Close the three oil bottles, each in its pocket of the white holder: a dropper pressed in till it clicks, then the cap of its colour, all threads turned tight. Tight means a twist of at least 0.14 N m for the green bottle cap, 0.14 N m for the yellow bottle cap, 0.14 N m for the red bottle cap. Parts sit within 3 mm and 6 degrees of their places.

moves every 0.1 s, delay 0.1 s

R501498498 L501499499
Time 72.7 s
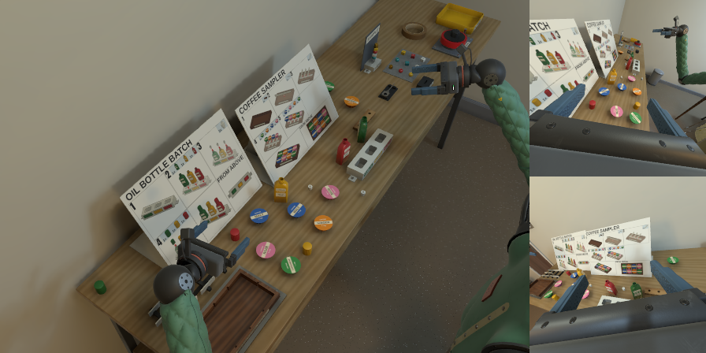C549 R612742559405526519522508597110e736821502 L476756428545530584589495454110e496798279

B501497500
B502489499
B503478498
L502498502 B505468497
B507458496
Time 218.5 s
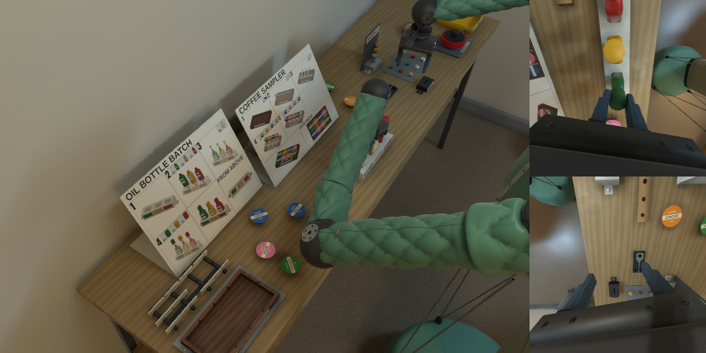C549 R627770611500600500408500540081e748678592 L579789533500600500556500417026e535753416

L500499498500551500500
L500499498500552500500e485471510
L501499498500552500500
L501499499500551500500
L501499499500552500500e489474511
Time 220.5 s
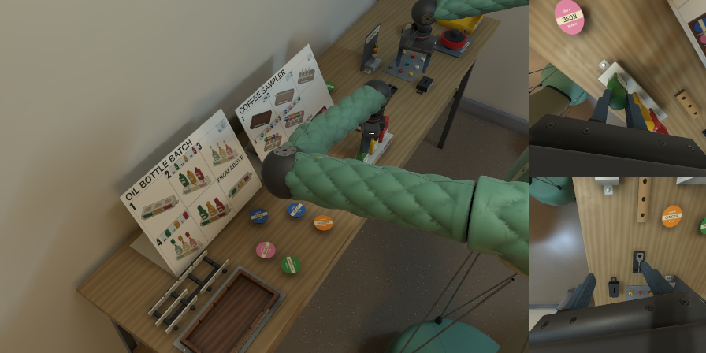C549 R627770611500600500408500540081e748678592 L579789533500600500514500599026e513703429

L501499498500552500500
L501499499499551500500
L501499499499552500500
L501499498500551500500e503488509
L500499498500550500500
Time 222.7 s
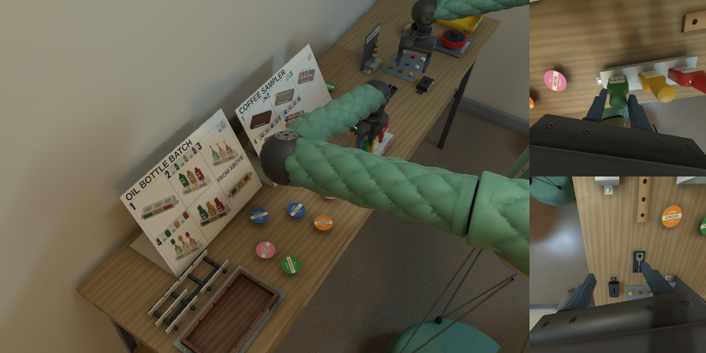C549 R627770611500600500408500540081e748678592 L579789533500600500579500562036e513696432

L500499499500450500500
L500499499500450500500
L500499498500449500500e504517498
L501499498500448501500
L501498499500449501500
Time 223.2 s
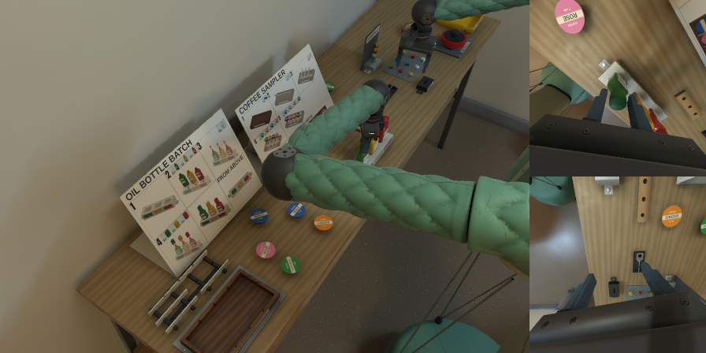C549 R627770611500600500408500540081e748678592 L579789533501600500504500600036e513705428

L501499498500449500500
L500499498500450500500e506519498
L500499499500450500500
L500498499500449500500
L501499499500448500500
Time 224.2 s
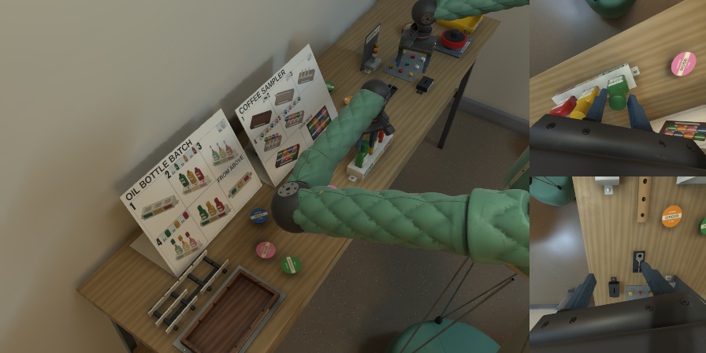C549 R627770611500600500408500540081e748678592 L579789533501600500409500459036e519727422

L501499499500449500500
L501499498500451500500
L501499498500460500500
L500499499501470501500e510513501
L500498499501484501500
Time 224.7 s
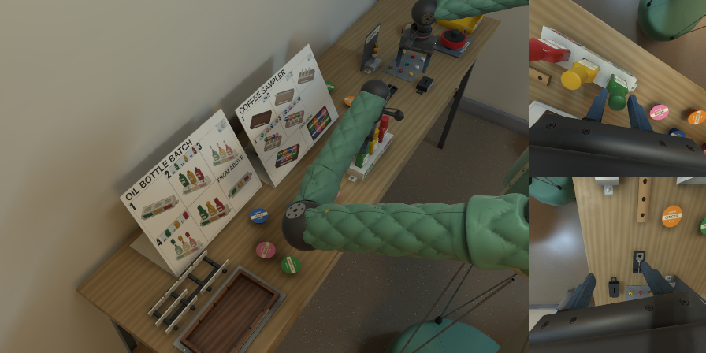C549 R627770611500600500408500540081e748678592 L579789533501600500469500405036e525740418

L501498498500495500500
hold
L500499499500500500464
hold
hold
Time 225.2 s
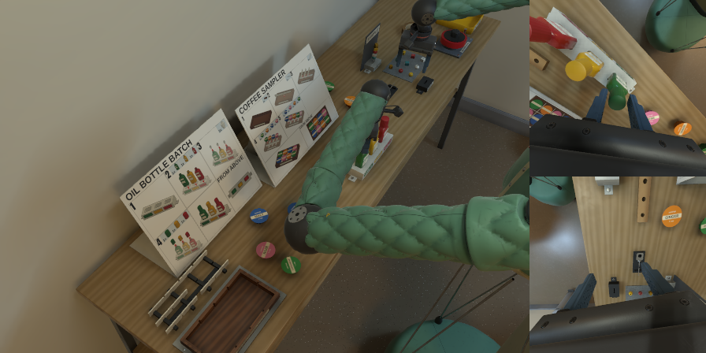C549 R627770611500600500408500540081e748678592 L579789533500600500490500401036e526742418

hold
hold
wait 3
L501498499500523500500
L501498499500545500500e489477510
L501498499500553500500
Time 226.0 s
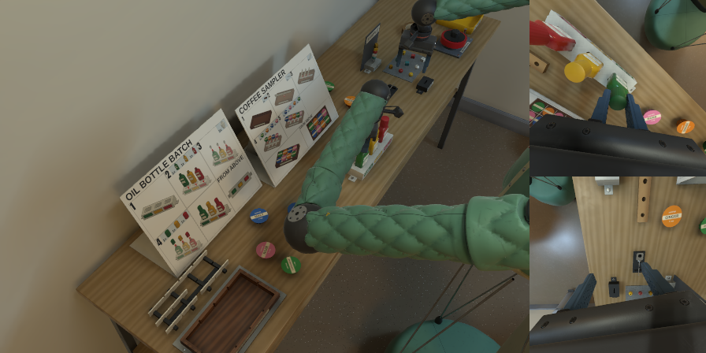C549 R627770611500600500408500540081e748678592 L579789533500600500477500403026e525740419

L500498498500553500500
L500498498500553500500e491474510
L500498498500553499500
L501498499500554499500
L501499498500554500500e495477512
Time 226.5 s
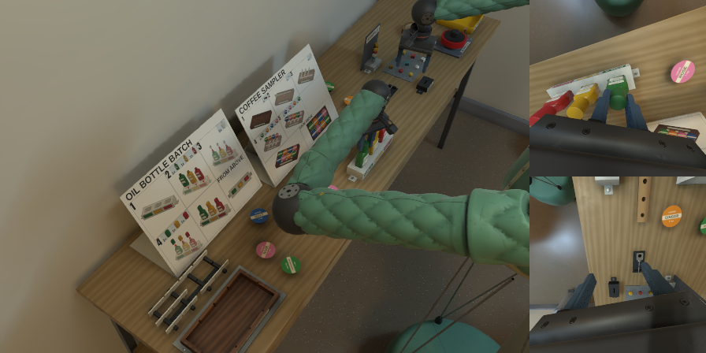C549 R627770611500600500408500540081e748678592 L579789533500600500406500466026e519726422

L501498498500553500500
L501498498500553500500
L501498499500553500500e498480512
L501498499500554500500
L501498498499554500500
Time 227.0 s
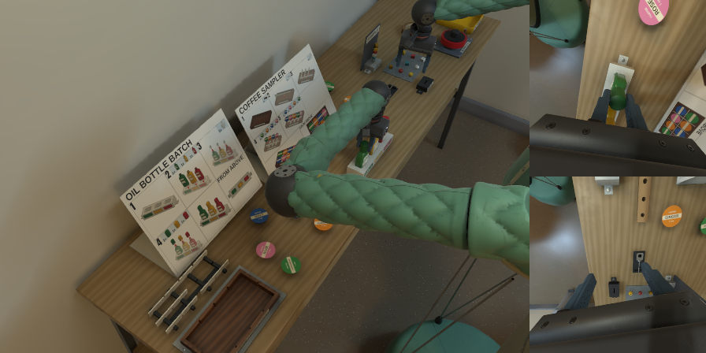C549 R627770611500600500408500540081e748678592 L579790533500600501421499561026e515714426

L501498498500553500500e499482510
L500498498500553500500
L500498498500553499500
L500498498499552500500
L501498498500552500500e503486512
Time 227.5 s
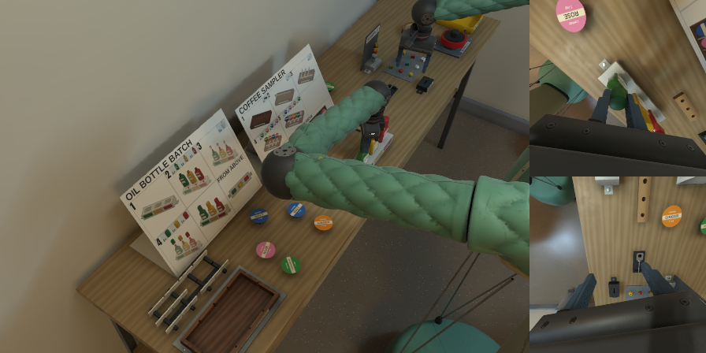C549 R627770611500600500408500540081e748678592 L579790533500600501500499600026e513703429

L501498498500552500500
L501498498500554500500
L500498499499554500500e504487512
L500498499499550500500
L500498499500543500500
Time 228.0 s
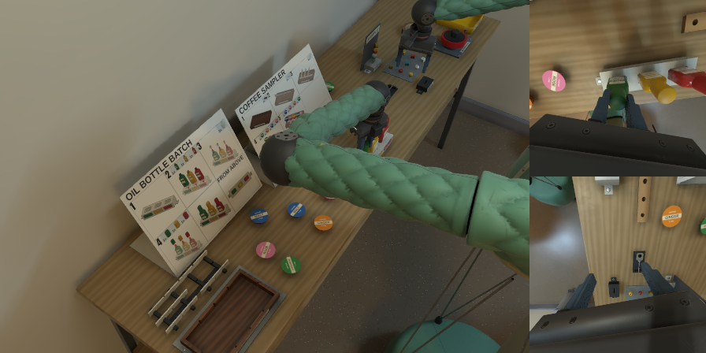C549 R627770611500600500408500540081e748678592 L579790533500600500589500546026e513695432

L500498499501532500500
L501498498501519500500
hold
hold
hold
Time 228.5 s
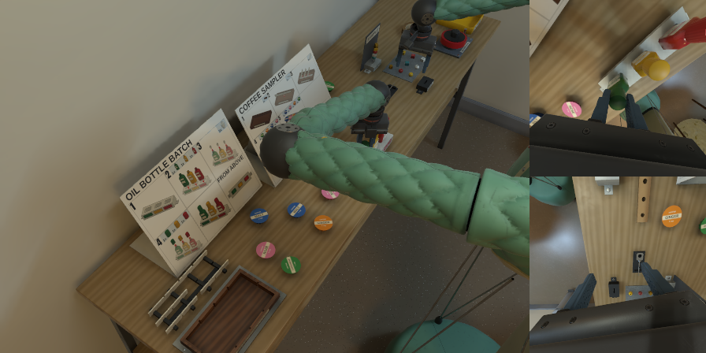C549 R627770611500600500408500540081e748678592 L579790533500600500600500500026e513692433

hold
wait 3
L500498498500496500500e503501505
L500498498500491500518
L500498499500493500500
hold
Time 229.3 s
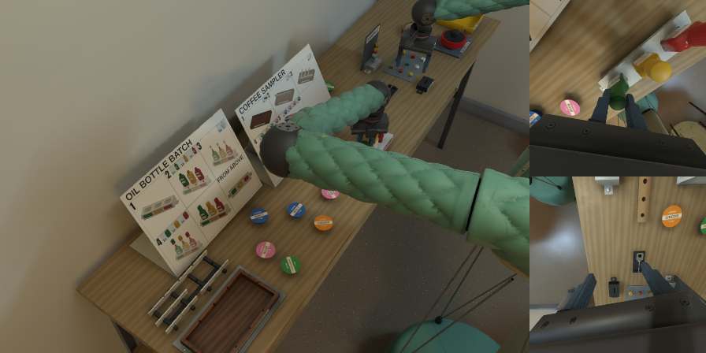C549 R627770611500600500408500540081e748678592 L579790533500600500600500505026e513691434

hold
L501497498
L501486498
L500474497500499500536
L499467487500498500500
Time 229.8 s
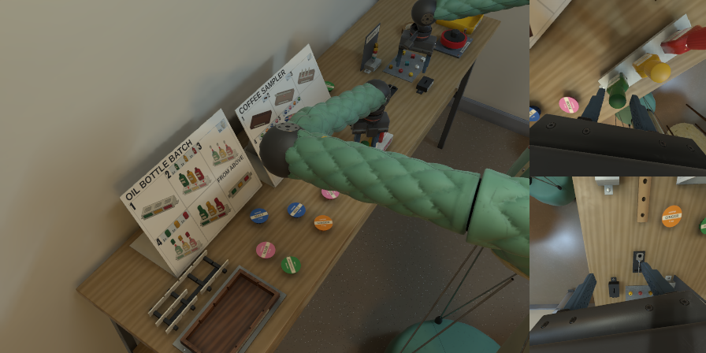C549 R627770611500600500408500540081e748678592 L579788533500600500600500509044e513690433

L498467474500496500500
L497470463500496500500e486481478
L496476458500497500500
L497484465500498500500
L498491477
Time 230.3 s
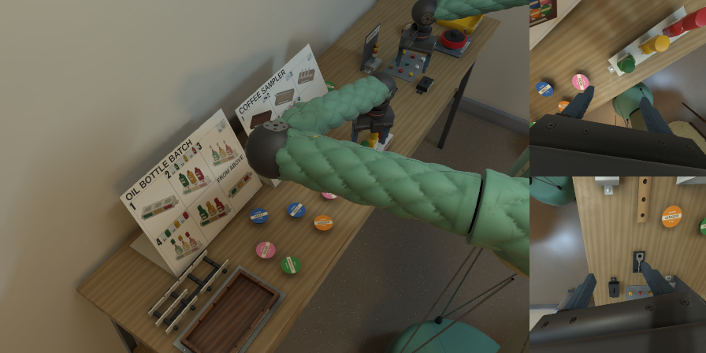C549 R627770611500600500408500540081e748678592 L578772519500600501599500515080e505680422

L500495489499499500500
L501498496
hold
hold
hold
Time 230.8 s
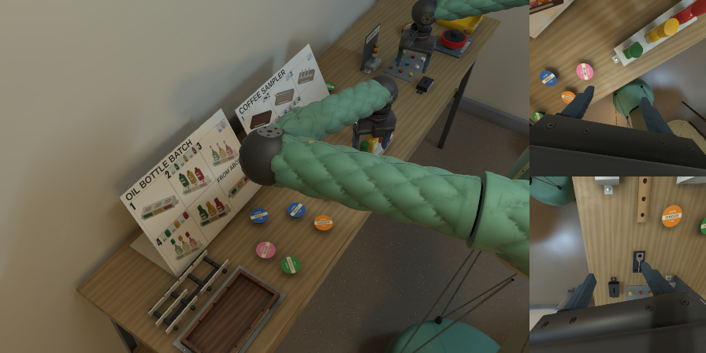C549 R627770611500600500408500540081e748678592 L577770513500600500599500516080e503678417

hold
hold
hold
hold
hold
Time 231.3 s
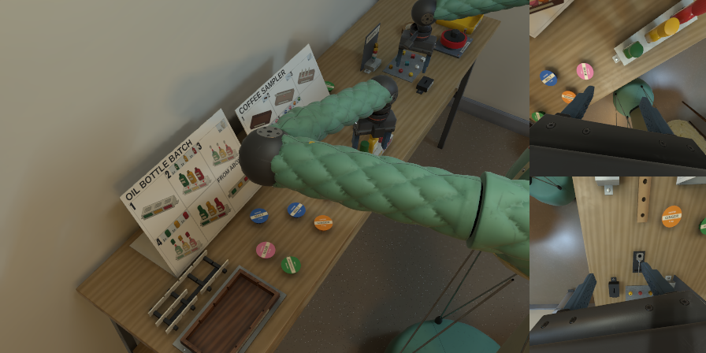C549 R627770611500600500408500540081e748678592 L577770513500600500599500516080e503678417

hold
hold
hold
hold
hold
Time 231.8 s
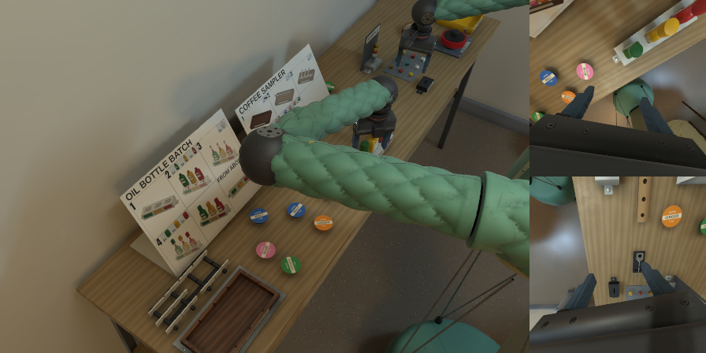C549 R627770611500600500408500540081e748678592 L577770513500600500599500516080e503678417

hold
hold
hold
hold
hold
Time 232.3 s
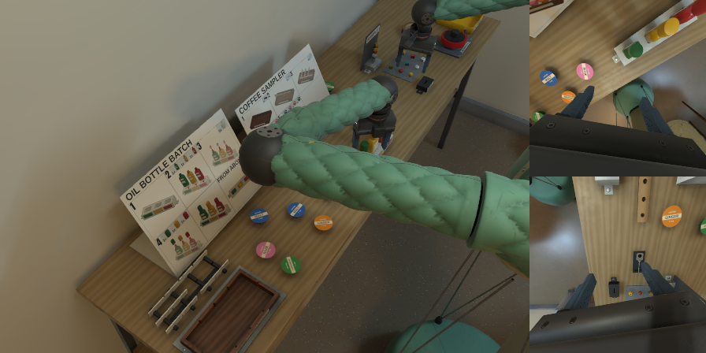C549 R627770611500600500408500540081e748678592 L577770513500600500599500516080e503678417

done
